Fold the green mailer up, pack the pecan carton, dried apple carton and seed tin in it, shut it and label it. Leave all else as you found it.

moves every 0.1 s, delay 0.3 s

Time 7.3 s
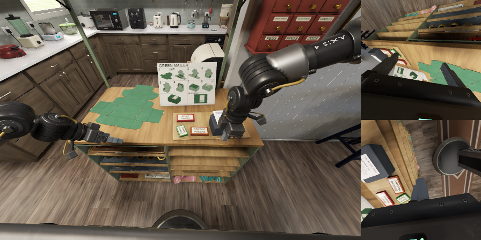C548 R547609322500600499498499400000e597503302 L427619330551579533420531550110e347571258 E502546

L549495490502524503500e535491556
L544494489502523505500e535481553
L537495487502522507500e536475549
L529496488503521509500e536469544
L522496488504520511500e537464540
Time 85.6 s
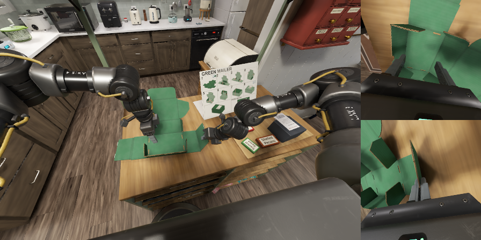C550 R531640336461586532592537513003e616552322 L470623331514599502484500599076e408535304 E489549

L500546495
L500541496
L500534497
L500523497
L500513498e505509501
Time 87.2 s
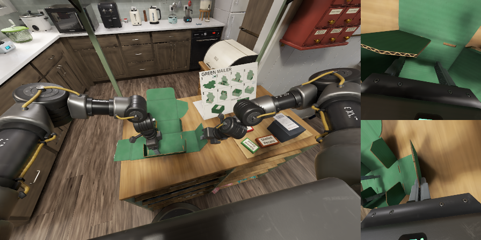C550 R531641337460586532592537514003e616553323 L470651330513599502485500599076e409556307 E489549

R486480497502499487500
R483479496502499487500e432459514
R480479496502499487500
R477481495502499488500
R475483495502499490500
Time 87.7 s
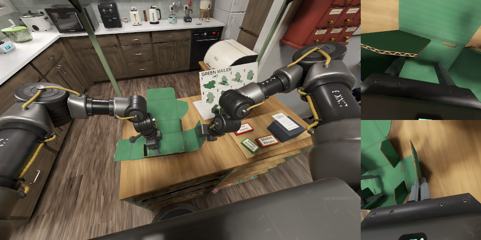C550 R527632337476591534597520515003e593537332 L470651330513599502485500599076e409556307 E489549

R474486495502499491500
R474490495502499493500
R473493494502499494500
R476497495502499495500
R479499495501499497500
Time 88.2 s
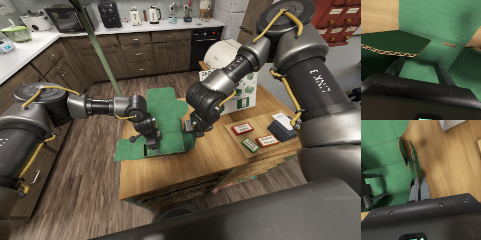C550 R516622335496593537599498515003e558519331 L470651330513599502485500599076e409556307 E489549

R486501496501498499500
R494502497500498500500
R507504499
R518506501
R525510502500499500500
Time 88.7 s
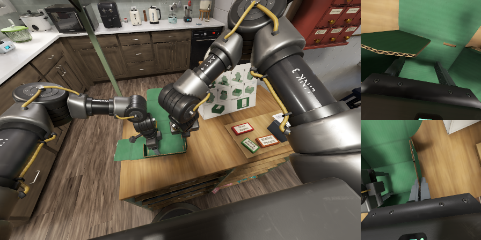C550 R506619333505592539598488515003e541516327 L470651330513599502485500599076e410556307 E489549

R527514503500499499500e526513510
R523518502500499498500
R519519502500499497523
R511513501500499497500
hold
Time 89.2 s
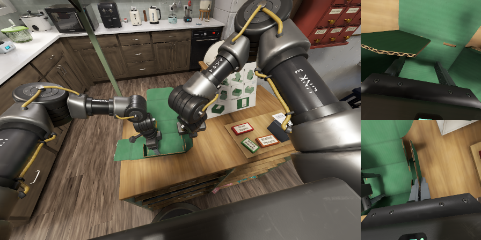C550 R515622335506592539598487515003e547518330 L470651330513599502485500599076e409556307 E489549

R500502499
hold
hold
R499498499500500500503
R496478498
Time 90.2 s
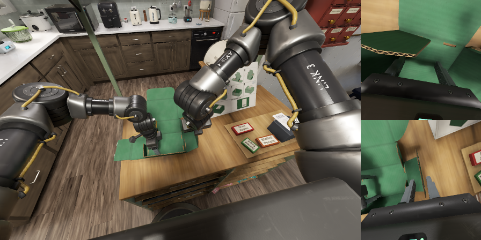C550 R518615336509591540598485513029e551513329 L470651330513599502485500599076e409556307 E489549

R490506520497533511500
R491506520497533511497
R491506520497533511500
R490506521497534512497
R490507520496533512500
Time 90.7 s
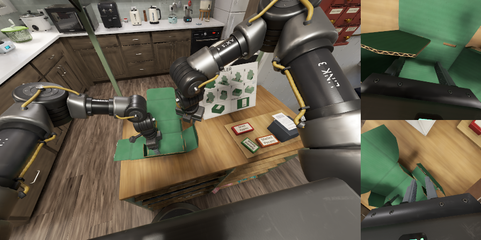C550 R513613345511595528590502457020e556512329 L470651330513599502485500599076e409556307 E489549

R490507521496533511497
R488509524497533511500
R486513526498532511497e492524507
R482522532501524509500
R481532535504514506497
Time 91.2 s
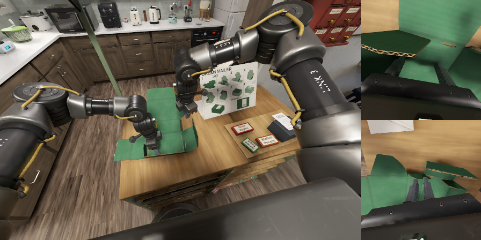C550 R508616357504599516547513413014e561521332 L470651330513599502485500599076e409556307 E489549

R485539524504506503500
R493538510503502501497
R498525502
R500510500501499500500
hold
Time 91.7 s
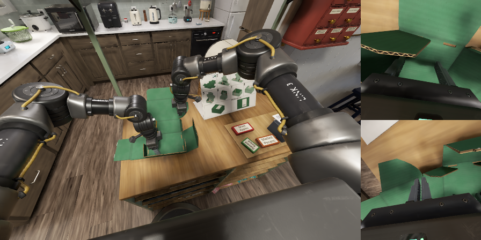C550 R500630371497598518515518403000e556534335 L471651330513599502485500599076e410556307 E489549

hold
R500502499
hold
R500503500
R500504501
R500503501
hold
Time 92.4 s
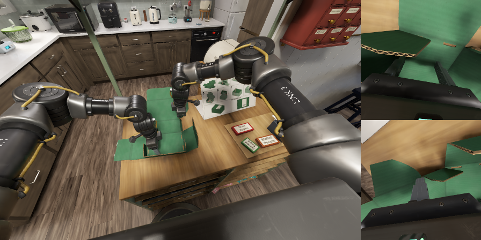C550 R499634371497598520516520403000e555538336 L470651330513599502485500599076e409556307 E489549

hold
R502504496
R503505493501500500500
R503505492
R502503492502500501500
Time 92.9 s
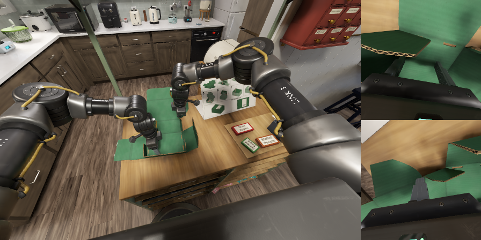C550 R499634372497598520516520403000e554539336 L470651330513599502485500599076e409556307 E489549

R502499487505500501500
R503495481508500501500
R504496476510500501500e501498500
R504499474511500501500e499500500
R504503474511500501500e494503500
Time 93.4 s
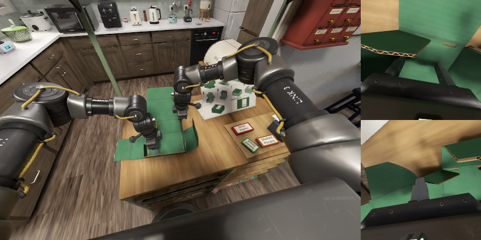C550 R501634368496597525515525404000e558538336 L470651330513599502485500599076e409556307 E489549

R504507475510500501500e490506500
R504510479507500501500
R503512483504500500500
R502512489502500500500
R501512494 L500507498
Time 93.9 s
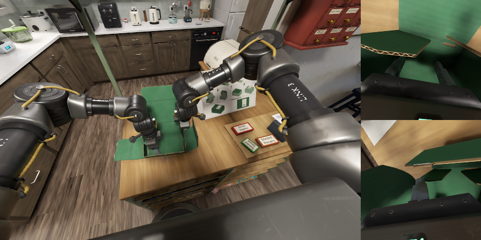C549 R502631356492589545514546412000e557534336 L470651330513599502485500599076e409556308 E489549

L500490498
L500469497
L501453498e497466499
L499451496501499500515
L491462489504496500500
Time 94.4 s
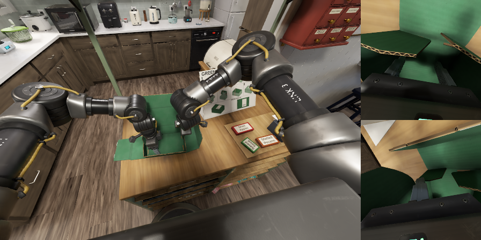C550 R503631351491586550514551415000e553535335 L470649329513599502485500599076e409555307 E489549

L481474479508492501533
L475484473511489501500
L475490472511489500500
L485496482507493500500
L495500494
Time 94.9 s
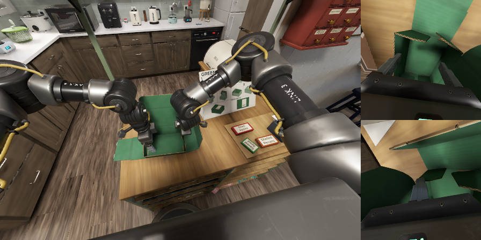C550 R503632351491586550514551415000e553535335 L467629326513599507480495598098e401539304 E489549

hold
hold
hold
hold
L501503501
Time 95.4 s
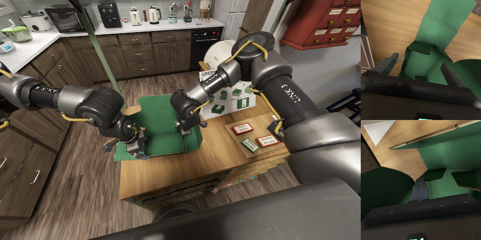C550 R503632351491586550514551415000e553535335 L459625317511597522468482593110e396536301 E489549

hold
hold
hold
L499513500500501500500
L498523502
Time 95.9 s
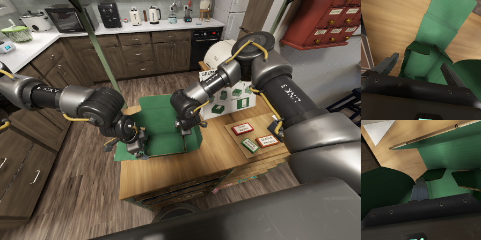C550 R503632351491586550514551415000e553535336 L459625317511597522469483593110e396537301 E489549

L497521508499501500500
L498513514
L498508517
L499506517e497505499
L499507513
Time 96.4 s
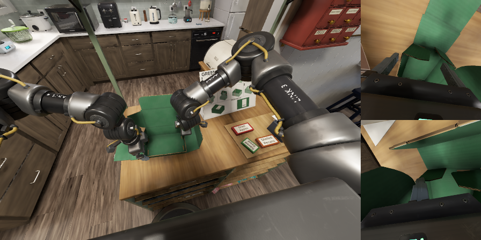C550 R503632351491586550514551415000e553535335 L458632320512597521470483594110e395543301 E489549

L499508508
L500508504
L501509501
R501510499 L501511500
R501509499 L501513500
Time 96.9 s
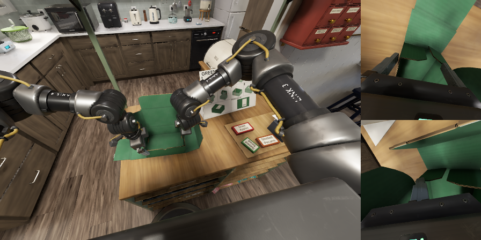C550 R503631351491586550514551415000e553535336 L457634326511597521470483594110e394544301 E489549

R501502498
R501493496
R501479493
R503466490
R516460484500498500500e520463492
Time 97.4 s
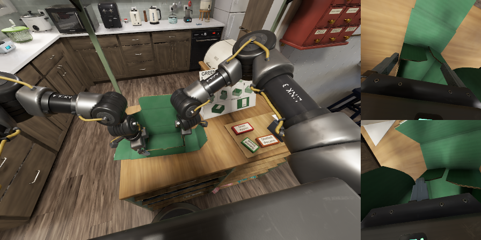C549 R503631351491586550514551415000e553535336 L457635327511596524470480593110e394545301 E489549

R531462480502494501500e537463491 L501511498
R540477486505487504500e563488496
R542495493507481506500
R540504498508479506500
R534507499508480506500
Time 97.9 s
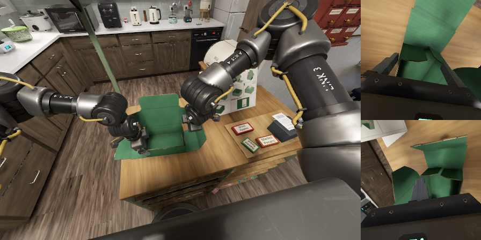C549 R513612343487585551519553417000e560518332 L458635327511596525470479593110e395545302 E489549

R528508500508481506500
R525508500508482505506
R521509501508481506500
R513511501509479507500
R508513502510478508500
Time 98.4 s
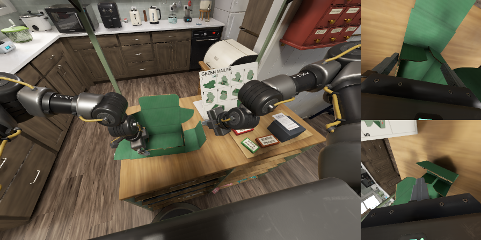C550 R531614342459575552539566436000e611536324 L457635327511596525470479593110e394545301 E489549

R505517502511474509506
R501522502512469510500
R498528501514466511503e498518500
R495534499514465512500e486520517
R490537498511472510500e477523528
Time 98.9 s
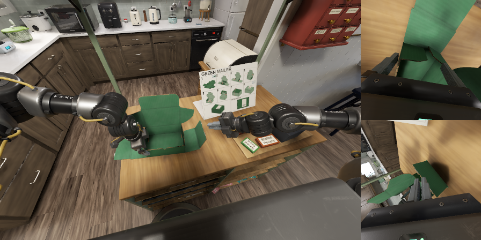C550 R537621343431560541551580468006e643560295 L457635327511596525470479593110e394545301 E489549

R483538498506485505500
R482531498
R489517498500499500500
hold
hold
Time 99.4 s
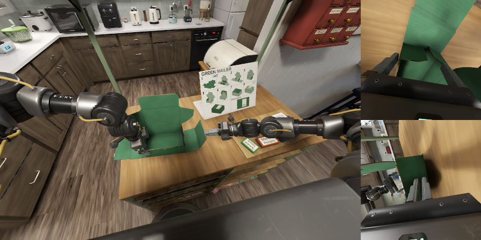C550 R532638342411543513544590506008e639569298 L457635327511596525470479593110e394545301 E489549

hold
hold
hold
R499502502
hold
hold
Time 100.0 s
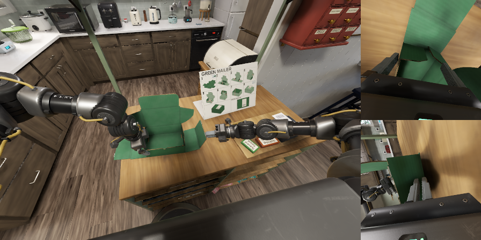C550 R531640341411543513544590506008e637572300 L457635327511596525470479593110e394545301 E489549

hold
R502512502500498493492
R504521503499496487500
R499521503499496484500
R493519501499496484500
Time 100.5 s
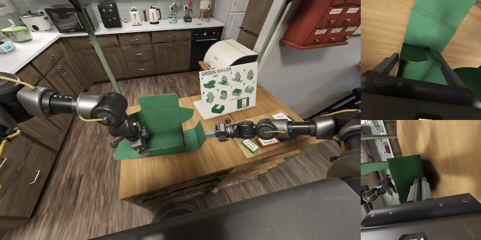C550 R531640342411544513545589506008e637572301 L457635327511596525470479593110e394545301 E489549

R487512498499497490500
R484506498
R483501498500500499500
R483495498500501500500
R483486498502504506500
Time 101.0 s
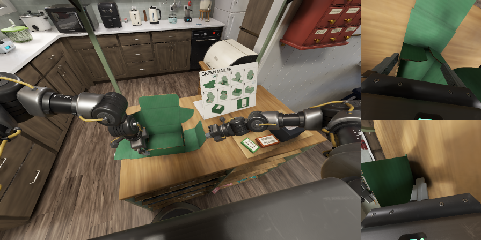C550 R528648342422563507563577509000e631570308 L457635327511596525470479593110e395545301 E489549

R483479499504507512516
R484477503505509514500
R482476508505510513538e496510501 L501511498
R478477510506510505500e486504512
R474479509506510495533e478497522
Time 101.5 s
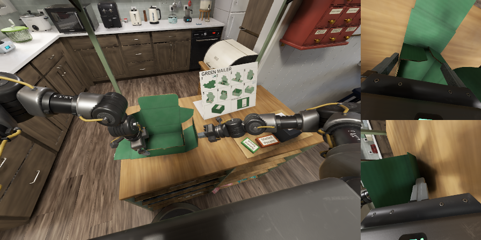C550 R519641341417554515555583508000e629572309 L457635327511596525470479593110e395545301 E489549

R475483507506509490500e472493527
R478490505506507489514e470491528
R480494503506505488500e465487530
R482497503505503487503e461485530
R487504502504502487500e464486526 L501509497
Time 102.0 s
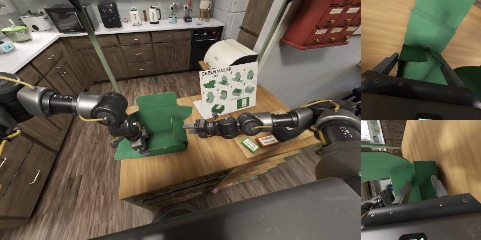C550 R507630345422552535558581508059e625573313 L457635327510596525470479593110e395545301 E489549

R492509501502501487506 L500508497
R491510499501500484500
R489507499502500481500 L500508497
R490503499502500487500
hold
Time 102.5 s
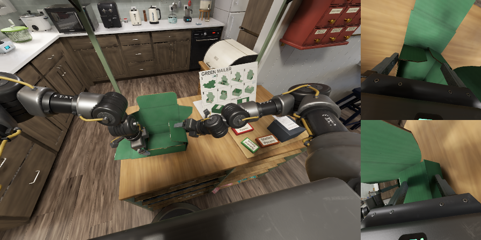C550 R501630345437566542575565510071e609566325 L457635327511596524470480593110e394545301 E489549

hold
hold
hold
L501508496
R498504501500499493500
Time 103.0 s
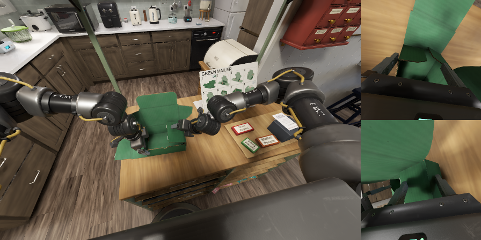C550 R498630345447573544584553512071e593557333 L457635327511596524470480593110e394545301 E489549

R497507504502498482500
R496510504503498476500
R495511502503499474500e424473508
R498514500503500476494
R501517499503501480500
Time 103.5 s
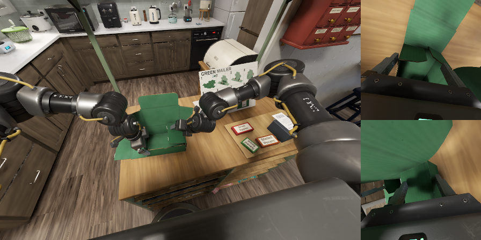C550 R497632347458579544591539515071e583552335 L457635327511596524470480593110e394545301 E489549

R504519499503501484484
R506519499502501488500
R506519499501500490487
R510514500501500488500e483506497
R511508500502500487490e477499495
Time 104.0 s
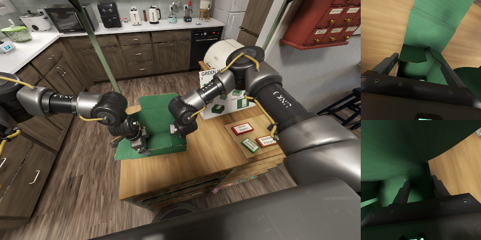C550 R498639347488586549599504516055e551544336 L457635327511596524470480593110e394545301 E489549

R513503500502501487485e478495494
R511500501501501490490e487494496
R513501501501501493490
R513503501500501497490
R509504502499501501490
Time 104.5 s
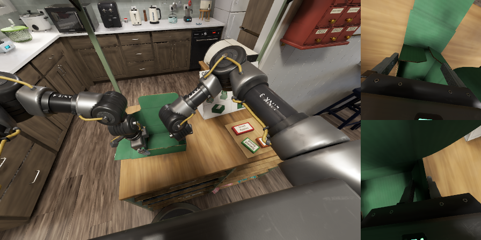C550 R503642348504585552598486516031e539543334 L458635327511596524470480593110e395545301 E489549

R505504501499501505490
R502504500498501507490
R500503500499501506492
R499503500500501502494
R498501499500500500495
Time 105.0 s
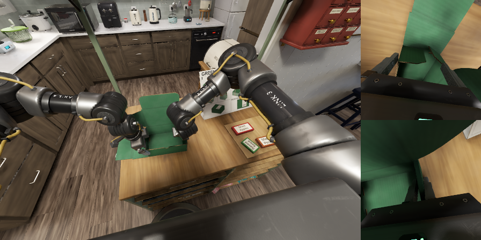C550 R504642348495586550599496517013e546542335 L457635327511596524470480593110e394545301 E489549

hold
hold
hold
R499503499500500500508
R500505500
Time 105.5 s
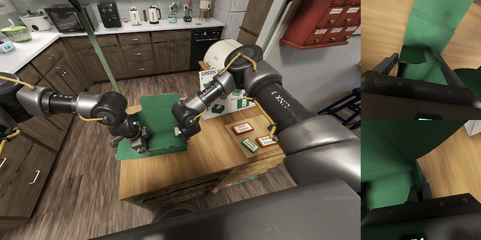C550 R505643348492587549599500517008e551543336 L457635327511596524470480593110e394545301 E489549

R500507500
R500510500500500500500
R500513500
R500514499
R500515499
R500516500500500500508
